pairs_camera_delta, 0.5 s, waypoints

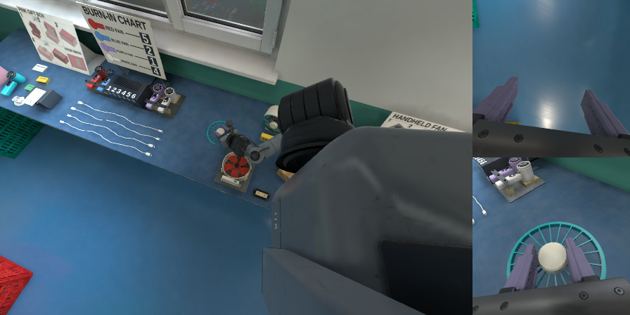R -82 -137 916, -51 -44 74, 80 -56 22, 42. L -192 671 616, -13 33 94, 50 -79 35, 94. Base. Head -86 69. Camera 925, 0 -36 -93

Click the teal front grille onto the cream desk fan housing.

R: position x=+62 y=+108 z=-60 rotation rx=+0.1 ry=-3.7 rz=-8.2 grip=-10 | L: position x=+0 y=+0 z=+0 | base forward=+0 left=+0 turn_left=+0.0
